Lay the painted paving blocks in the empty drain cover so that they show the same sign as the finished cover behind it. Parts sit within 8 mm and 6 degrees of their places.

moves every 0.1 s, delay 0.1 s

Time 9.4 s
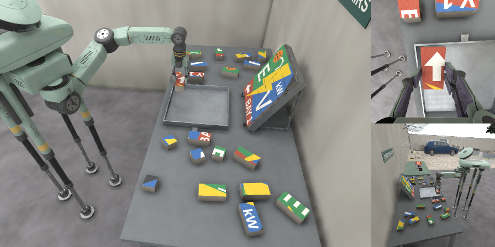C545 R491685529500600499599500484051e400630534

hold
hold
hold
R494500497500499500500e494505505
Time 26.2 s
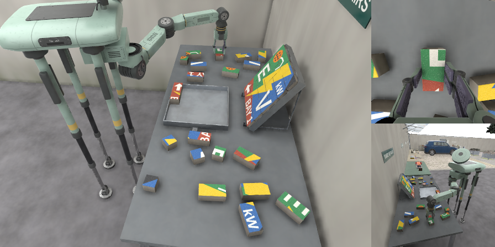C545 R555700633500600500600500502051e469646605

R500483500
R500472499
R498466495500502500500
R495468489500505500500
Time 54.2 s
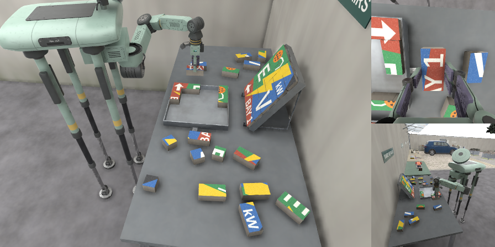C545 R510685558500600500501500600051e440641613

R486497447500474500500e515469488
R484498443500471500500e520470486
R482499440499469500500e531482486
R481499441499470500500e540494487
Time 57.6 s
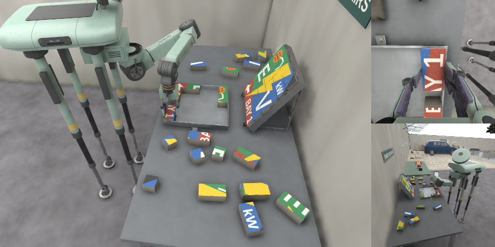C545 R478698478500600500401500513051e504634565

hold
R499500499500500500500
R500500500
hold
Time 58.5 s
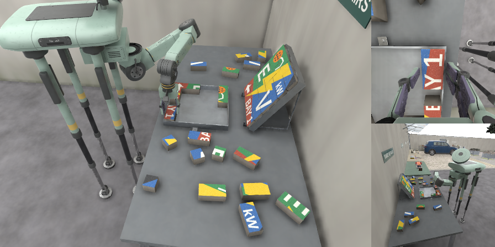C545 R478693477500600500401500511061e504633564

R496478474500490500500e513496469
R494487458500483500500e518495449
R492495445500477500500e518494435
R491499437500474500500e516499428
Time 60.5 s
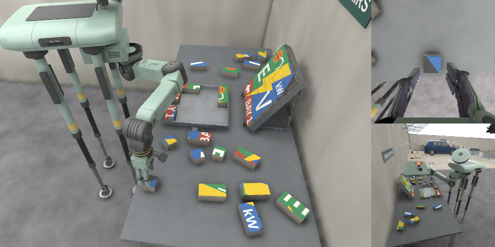C545 R461689378500600500476500403061e487636464

hold
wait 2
R501505502
R502510503
R502518503
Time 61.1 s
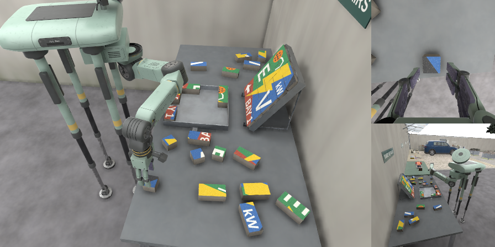C545 R462691378500600500476500403061e488636465

R502522501
R501520501
R501514500
R500507500
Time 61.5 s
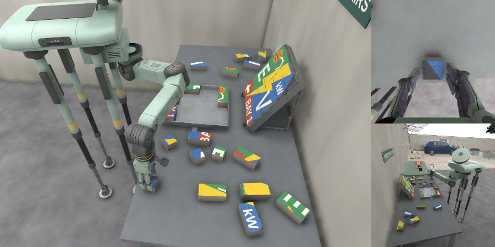C545 R462699379500600500476500403061e490640465

hold
hold
hold
R500500500500500500482
hold
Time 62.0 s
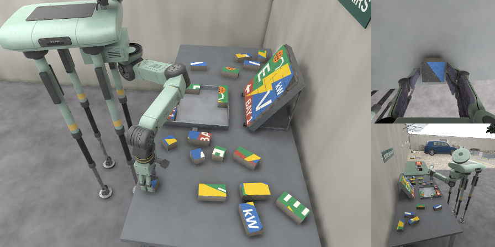C545 R462700379500600500476500403061e490640465

hold
hold
hold
hold
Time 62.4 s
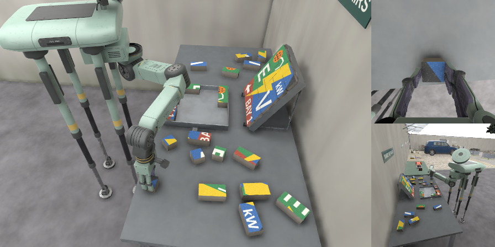C545 R462700379500600500476500403051e490640465

R500497500
R500492500
R499483500
R499474500
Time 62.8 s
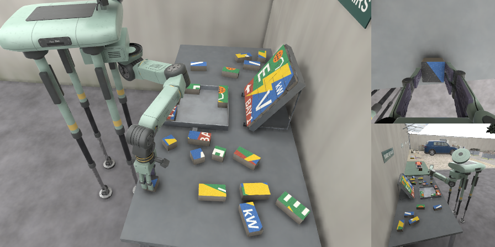C545 R462697379500600500476500403051e489639465

R502469503500503500500
R508471508500508500500
R516477517500518500500
R525488529500529500500
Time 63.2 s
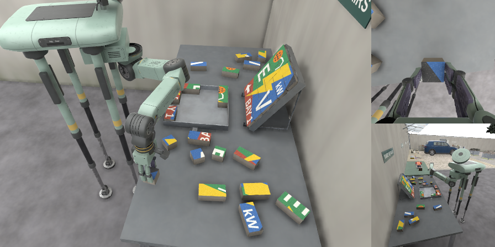C545 R465685382500600500464500407051e490634469

R534495538500538500500
R539499544501542500500
R540499545501544500500
R541500546501546500500
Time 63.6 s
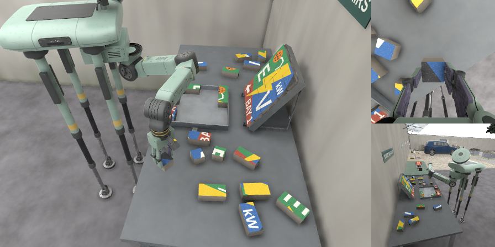C545 R481684399500600499418500442051e503635487

R540500545501545500500
R540500545501545500500e521516544
R540500545501545500500e518517544
R540500544501545500500e513513542
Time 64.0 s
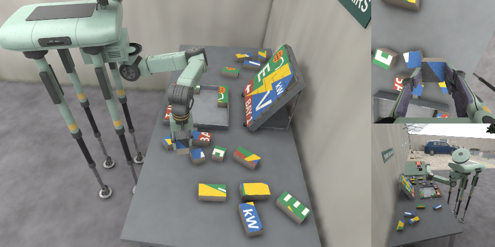C545 R498684417500600499400500503051e512640505

R540499545501546500500e508503546
R539499545501545500500e504498545
R540499545501545500490e502499544
R541500546501546500500e499497543
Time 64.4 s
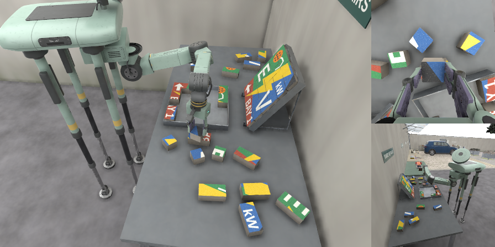C545 R515684436500600500422500563051e515641525

R540500545500546500500e498501540
R539499545500546499500e496500538
R537500542500543500500e494497535
R532501536501537500500e495499526
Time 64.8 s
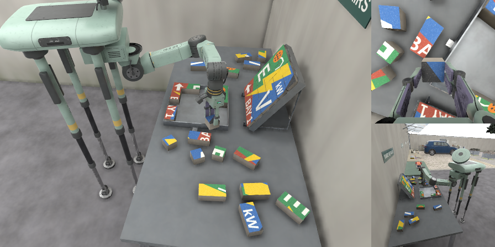C545 R531684454500600499475501597051e514641541

R527501530501531499500e497504519
R519502522500523499500e498507515
R512501514500515500500
R506501507500508500500
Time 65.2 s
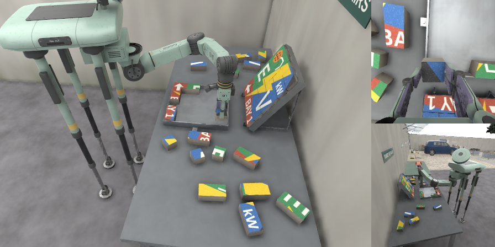C545 R541685464500600500512500599051e513644548

R502500502
hold
R500499500
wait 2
R500503500
R500508500
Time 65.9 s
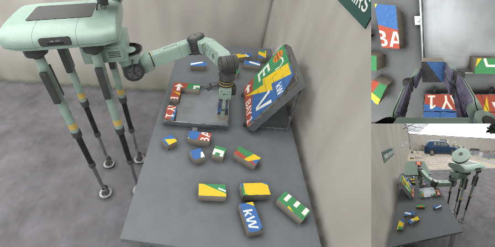C545 R541686464500600500513500599051e513644548

R500515500
R500520500
R501523499
R501522497500501500500
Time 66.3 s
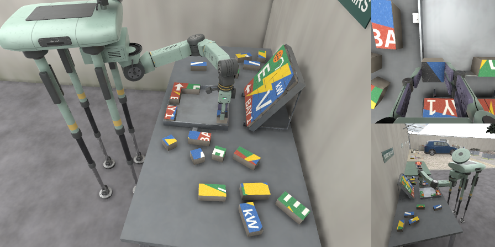C545 R541692464500600500513500599051e514648549

R502515497
R502508497
R502503498
hold
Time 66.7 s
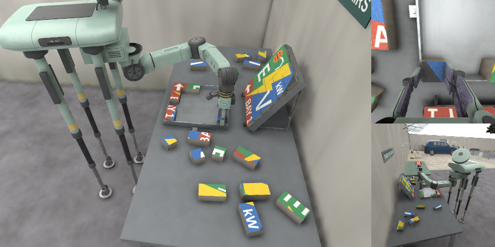C545 R542698463500600500514500599051e514650548

hold
R501500500500499500510
hold
hold
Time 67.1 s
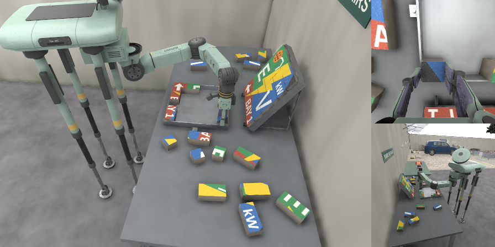C545 R542698463499600500513500599055e514650548

hold
R500497500
R500491500
R497482496500503500500
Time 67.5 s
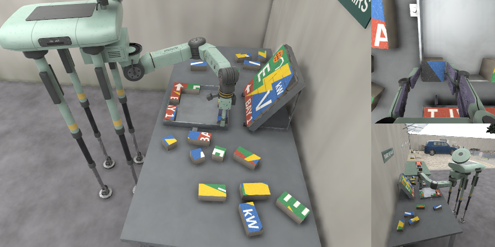C545 R542697463500600500513500599061e514649548

R493475490500507500500
R486476477500514499500
R477486462500523500500
R470495451500530500500
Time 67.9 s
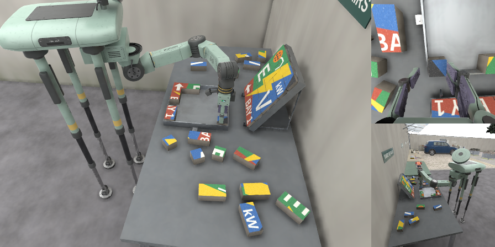C545 R538689457500600500527500596061e515645540

R466499444500535500500
R464500442500536500500
R465501443500535500500
R466501446500534500500
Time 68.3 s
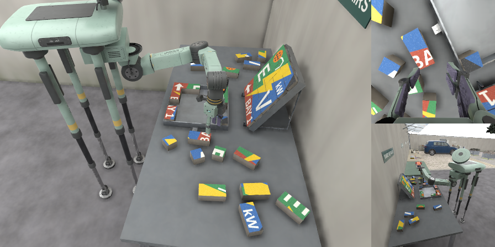C545 R523688434500600500569500572061e516645519

R470502451500531500500
R476503461499525500500
R483503471499517500500
R489502481499511500500
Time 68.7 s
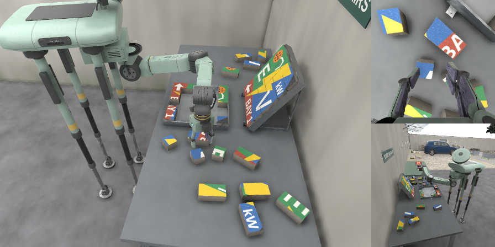C545 R511689415500600500592500538061e513646503

R494502491499506500500
R498501497
R499500499500501500500
hold
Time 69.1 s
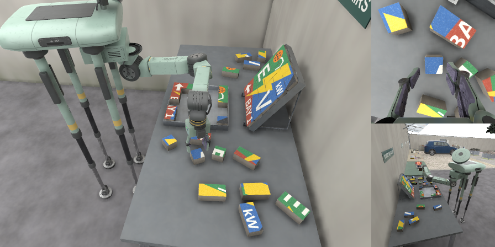C545 R509690412500600500595500531061e512646500

hold
hold
R501505500500499500500
R501510501
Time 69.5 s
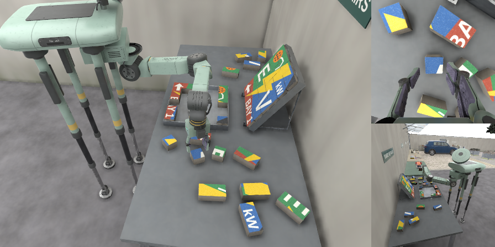C545 R509691412500600500595500531061e512646500

R501518501500499500500
R501522500
R501519500
R500513500
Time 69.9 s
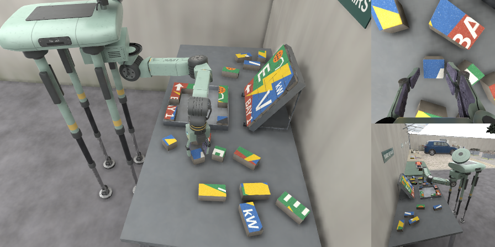C545 R509698412500600500595500532061e513650501

R500507500
hold
hold
hold
R500499500500500500482
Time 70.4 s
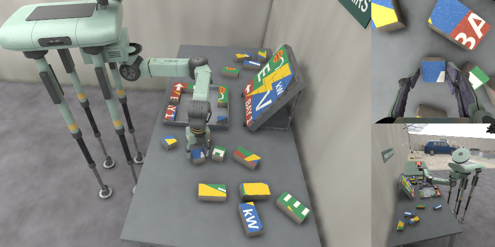C545 R509700412500600500595500532061e514651501

hold
hold
hold
hold
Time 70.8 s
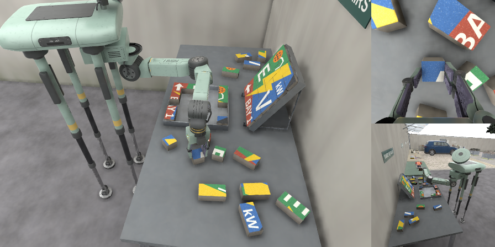C545 R509700412500600500595500532051e514651501

hold
R500497500
R500492500
R500483500
R500475500
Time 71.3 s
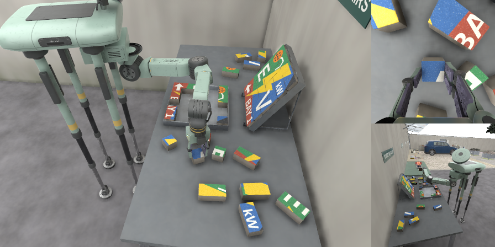C545 R509698412500600500595500532051e513650501

R498470504500497500500
R496471511500494500500
R491477526500487500500
R487487543500477500500e505485542
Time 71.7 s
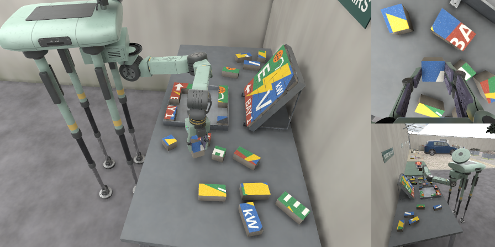C545 R508686415500600500593500538051e513644505

R482495555500470500500e502478556
R479498563500465501500e499479564
R478500565500464501500
R478501566501464501500
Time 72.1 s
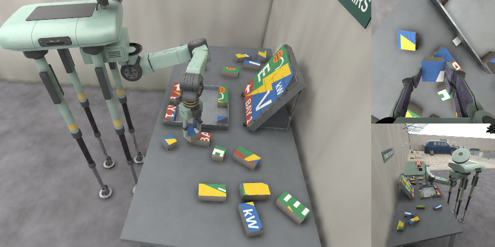C545 R500684441501600499563500578051e514636531

R479501563501466501500e490499559
R481501556501470501500
R485502546501475501500
R489502533501482501500
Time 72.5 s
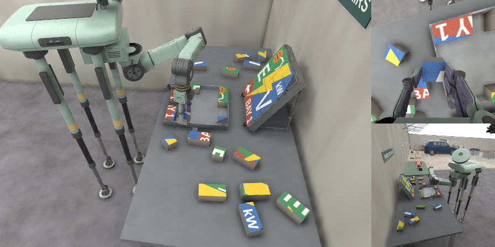C545 R494685463501600499529500596051e509635553

R492502521500488501500
R496501511500494501500
hold
R500499501500499500500
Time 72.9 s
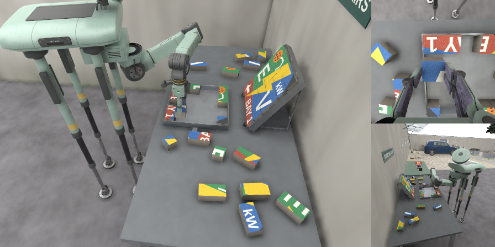C545 R491685471500600500514500599051e507635559

hold
hold
R500500500
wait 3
R499500499
hold
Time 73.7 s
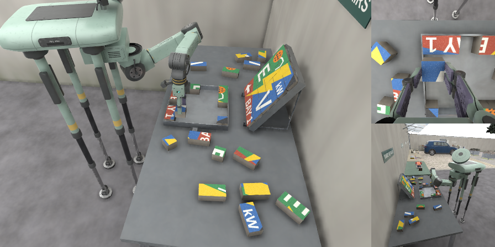C545 R491686471500600500513500599051e507635559

hold
hold
R501503500
R501507500
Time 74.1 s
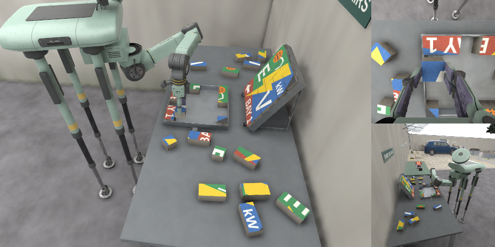C545 R491686471500600500513500599051e507635559

R501514501
R500519500
R499523500
R497521498
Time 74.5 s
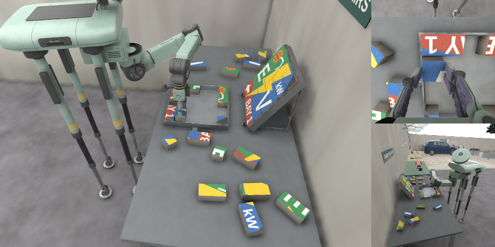C545 R491695470500600500513500599051e508638559

R496515498
R496508497
R498503498
hold
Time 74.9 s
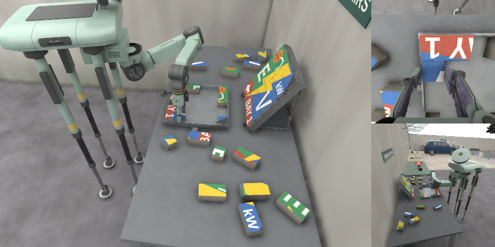C545 R490698470500600500513500599051e509640558

hold
R500501499500500500510
hold
hold
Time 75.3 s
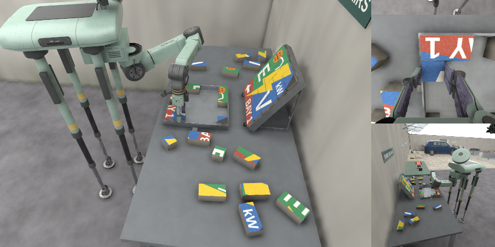C545 R490698470500600500513500599055e509640558

hold
hold
hold
R500497500
R500491500
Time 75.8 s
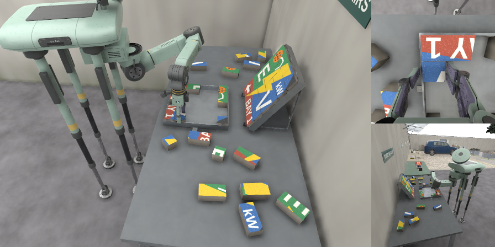C545 R490698470500600500513500599061e509640558

R499483497500502500500
R497477490500506500500
R493479478500514500500
R489487463500523501500
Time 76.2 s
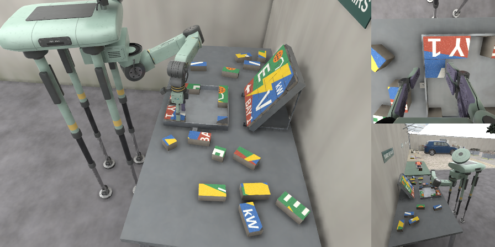C545 R489691467500600500519500598061e510637553

R486495453500530500500
R485499448500534500500
R485500448500534500500
R486501453500530500500
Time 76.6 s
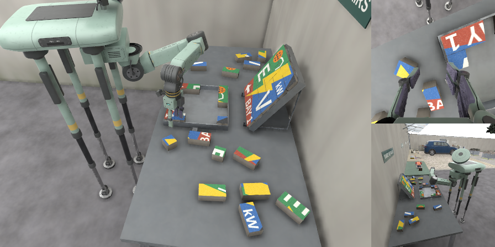C545 R483689447500600500559500581061e514638528

R489502462499524500500
R491502471499519500500
R495502482499512500500
R498502491499506500500
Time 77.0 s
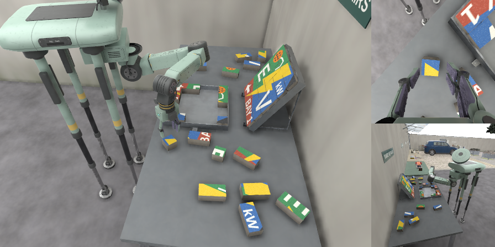C545 R478689433500600501582500557061e514640514

R499501496
hold
hold
hold
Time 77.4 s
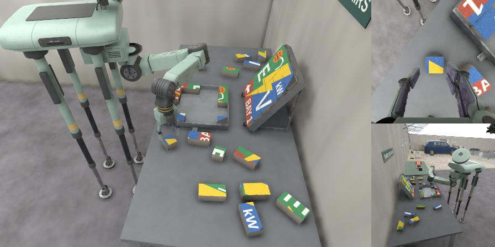C545 R478690431500600500584500555061e514640513

hold
R501505501
R501510502
R501517503
R501522502
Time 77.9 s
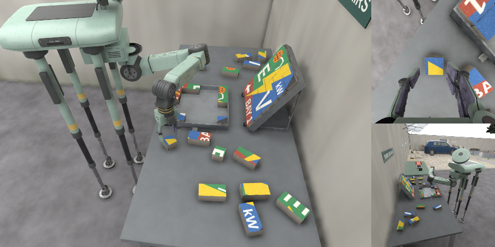C545 R478693432500600500584500555061e515642514

R500520501
R500513500
R500507500
hold
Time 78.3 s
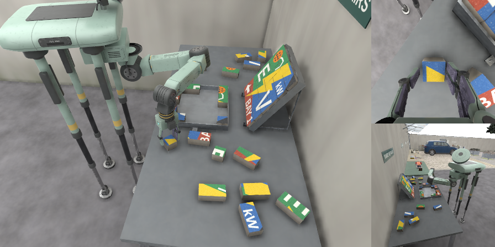C545 R478700432500600500584500555061e515645515

hold
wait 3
R500499500
hold
hold
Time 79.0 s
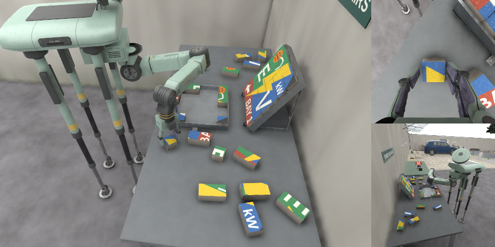C545 R478700432500600500584500555061e515645514

hold
R500500500500500500482
hold
hold
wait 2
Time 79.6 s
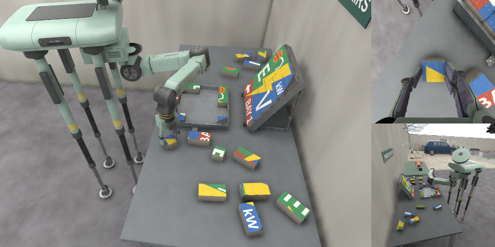C545 R478700432500600500584500555051e515645515

hold
R500497500
R500492500
R500483500500500500490
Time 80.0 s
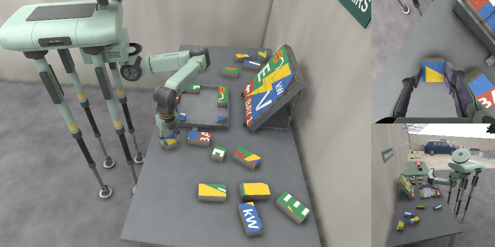C545 R478699432500600500584500555051e515645515

R500475500
R502470502500497500500
R506470505500493500500
R515477510500485500500
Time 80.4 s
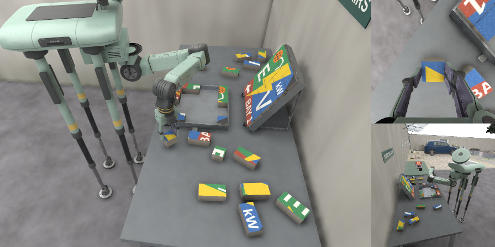C545 R479687433500600500581500559051e514639516

R524488517500475500500
R531496522500466500500
R534499526500462500500
R536499527501460500500
